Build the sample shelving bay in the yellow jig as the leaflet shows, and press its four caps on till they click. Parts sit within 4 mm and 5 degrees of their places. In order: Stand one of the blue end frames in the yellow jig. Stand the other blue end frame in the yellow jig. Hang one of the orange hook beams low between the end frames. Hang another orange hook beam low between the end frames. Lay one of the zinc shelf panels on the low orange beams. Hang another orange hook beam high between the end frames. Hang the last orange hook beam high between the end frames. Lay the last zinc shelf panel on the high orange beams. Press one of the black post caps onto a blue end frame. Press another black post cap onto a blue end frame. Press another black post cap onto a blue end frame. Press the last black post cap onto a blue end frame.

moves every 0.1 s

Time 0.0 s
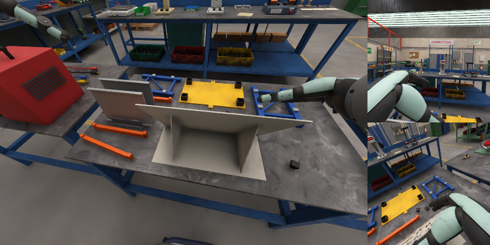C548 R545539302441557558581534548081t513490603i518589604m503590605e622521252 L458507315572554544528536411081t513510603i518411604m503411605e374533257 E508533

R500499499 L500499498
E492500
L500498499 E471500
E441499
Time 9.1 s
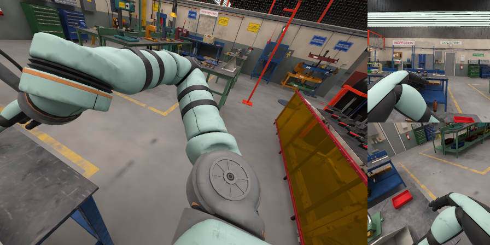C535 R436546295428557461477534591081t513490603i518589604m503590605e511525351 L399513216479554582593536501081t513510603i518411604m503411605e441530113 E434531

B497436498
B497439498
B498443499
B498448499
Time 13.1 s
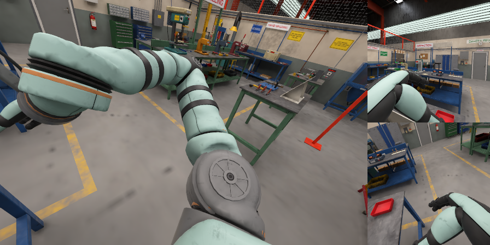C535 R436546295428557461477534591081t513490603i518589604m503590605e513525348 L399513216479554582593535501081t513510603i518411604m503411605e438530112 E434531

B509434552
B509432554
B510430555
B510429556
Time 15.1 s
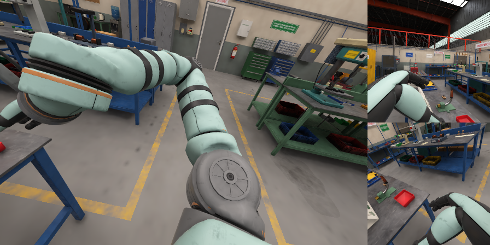C535 R436546295428557461477534591081t513490603i518589604m503590605e511525351 L399513216479554582593536501081t513510603i518411604m503411605e441530113 E434531

B507445543
B507448541
B506452539
B505455536
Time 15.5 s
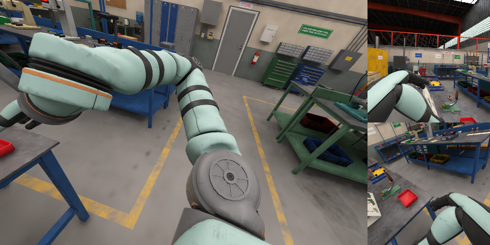C535 R436546295428557461477534591081t513490603i518589604m503590605e512525349 L399513216479554582593536501081t513510603i518411604m503411605e438530112 E434531

B505458533
B505461531
B504465528
B503469524
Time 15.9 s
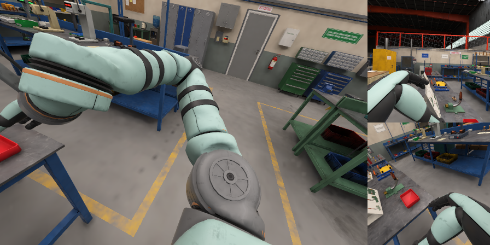C535 R436546295428557461477534591081t513490603i518589604m503590605e512525349 L399513216479554582593536501081t513510603i518411604m503411605e439530112 E434531

B503473521
B502478518
B502482515
B502485512
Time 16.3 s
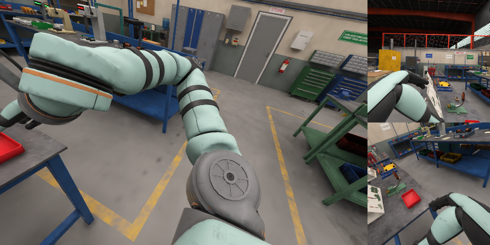C535 R436546295428557461477534591081t513490603i518589604m503590605e511525350 L399513216479554582593536501081t513510603i518411604m503411605e440530113 E434531

B501489508
B500494504
B500498502
B500498502
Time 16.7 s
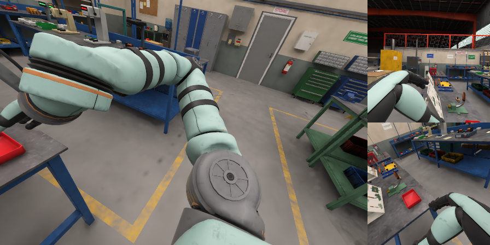C535 R436546295428557461477534591081t513490603i518589604m503590605e511525351 L399513216479554582593536501081t513510603i518411604m503411605e441530113 E434531

B500494505
B499489508
B499485511
B499481515
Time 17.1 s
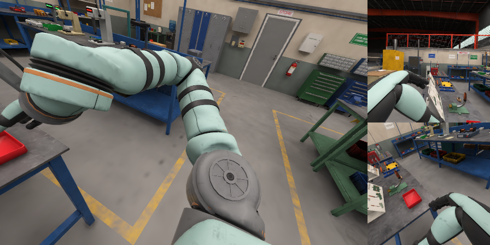C535 R436546295428557461477534591081t513490603i518589604m503590605e512525351 L399513216479554582593535501081t513510603i518411604m503411605e440530113 E434531

B499477518
B499473520
B499469523
B499466527
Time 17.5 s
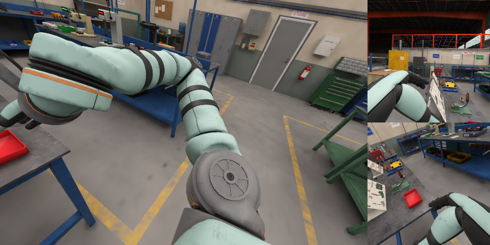C535 R436546295428557461477534591081t513490603i518589604m503590605e512525350 L399513216479554582594535501081t513510603i518411604m503411605e439530113 E434531

B499462530
B498458532
B498455534
B499452537
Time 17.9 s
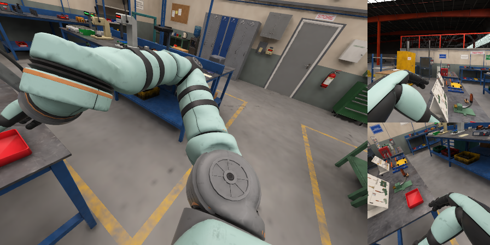C535 R436546295428557461477534591081t513490603i518589604m503590605e512525350 L399513216479554582593536501081t513510603i518411604m503411605e438530113 E434531

B499448539
B499445542
B499443544
B499440546
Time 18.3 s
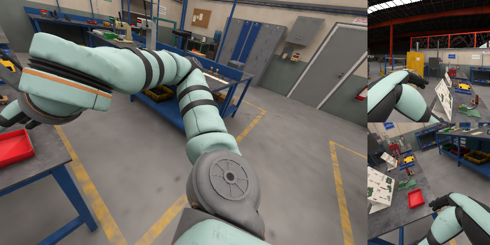C535 R436546295428557461477534591081t513490603i518589604m503590605e511525352 L399513216479554582593535501081t513510603i518411604m503411605e441530114 E434531

B499438547
B499436549
B499434551
B499432552
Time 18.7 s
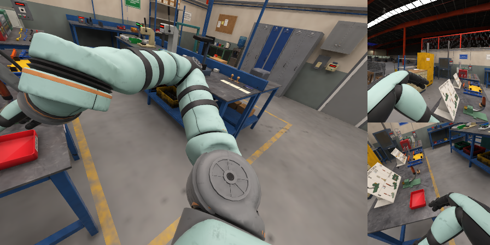C535 R436546295428557461477534591081t513490603i518589604m503590605e511525352 L399513216479554582593536501081t513510603i518411604m503411605e441530114 E434531

B499431553
B499429554
B499428555
B499427556
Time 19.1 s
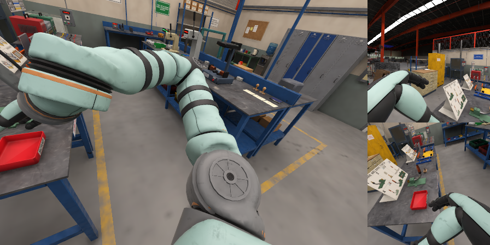C535 R436546295428557461477534591081t513490603i518589604m503590605e511525352 L399513216479554582593536501081t513510603i518411604m503411605e441530114 E434531

B499426556
B499426556
B500426557
B500426557
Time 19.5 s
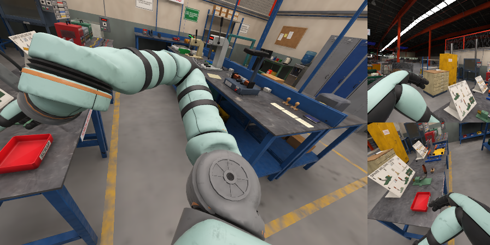C535 R435546295428557461477534591081t513490603i518589604m503590605e512525348 L399513216479554582593536501081t513510603i518411604m503411605e436530112 E434531

B499426557
B499427556
B499428555
B499428555
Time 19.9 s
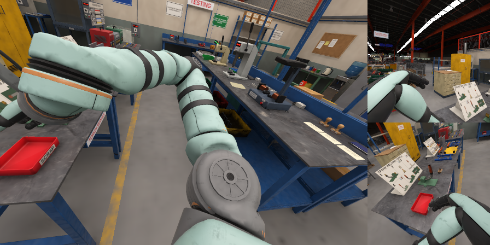C535 R436546295428557461477534591081t513490603i518589604m503590605e512525348 L399513216479554582593536501081t513510603i518411604m503411605e436530112 E434531

B499429554
B499431553
B500433552
B500435550
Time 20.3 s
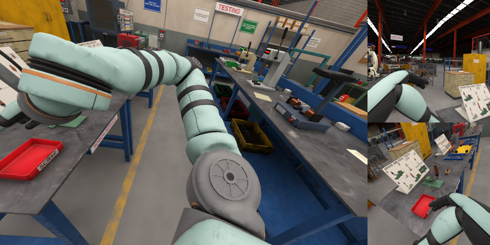C535 R435546295428557461477534591081t513490603i518589604m503590605e512525348 L399513216479554582593536501081t513510603i518411604m503411605e437530112 E434531

B499437548
B498439546
B499441545
B499444543
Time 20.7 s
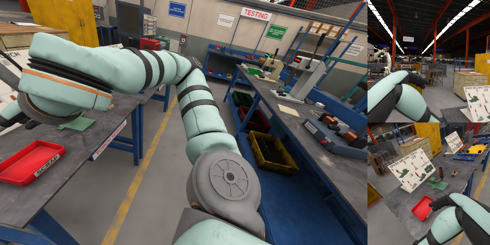C535 R436546295428557461477534591081t513490603i518589604m503590605e511525349 L399513216479554582593536501081t513510603i518411604m503411605e437530112 E434531

B499447541
B499450538
B499453536
B498456534
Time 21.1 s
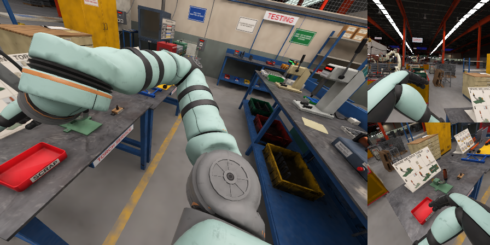C535 R436546295428557461477534591081t513490603i518589604m503590605e512525349 L399513216479554582593536501081t513510603i518411604m503411605e438530112 E434531

B498460531
B499464528
B499467525
B499470522
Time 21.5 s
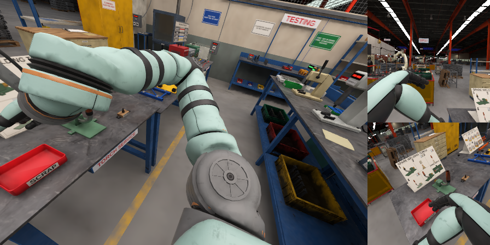C535 R436546295428557461477534591081t513490603i518589604m503590605e511525350 L399513216479554582593536501081t513510603i518411604m503411605e439530112 E434531

B499475519
B499479516
B499483513
B499487510
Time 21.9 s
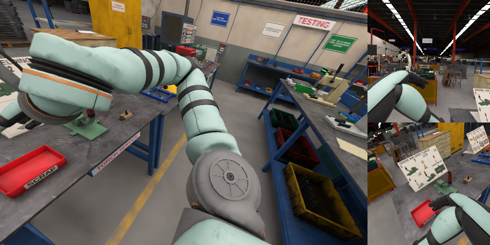C535 R436546295428557461477534591081t513490603i518589604m503590605e511525350 L399513216479554582593536501081t513510603i518411604m503411605e440530113 E434531

B500491507
B500495504
hold
hold
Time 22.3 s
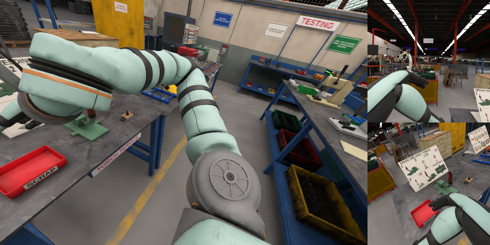C535 R436546295428557461477534591081t513490603i518589604m503590605e511525351 L399513216479554582593536501081t513510603i518411604m503411605e441530113 E434531

hold
hold
hold
hold
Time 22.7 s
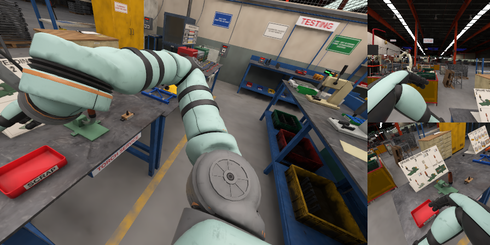C535 R436546295428557461477534591081t513490603i518589604m503590605e511525351 L399513216479554582593536501081t513510603i518411604m503411605e441530113 E434531

Li499500500m500504500
Li498500500m500524497
Li496500500m501545480
Li496500500m501544466
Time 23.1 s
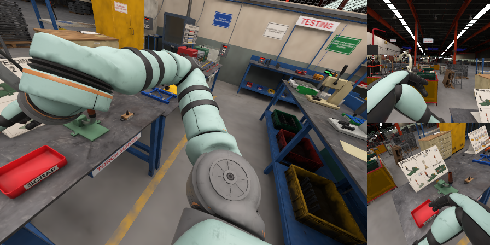C535 R436546295428557461477534591081t513490603i518589604m503590605e511525351 L399513216479554582593536501069t513510603i515411604m505447594e441530113 E434531

Lm501526463
Lm500509480
Lm501502493
Lm501501496
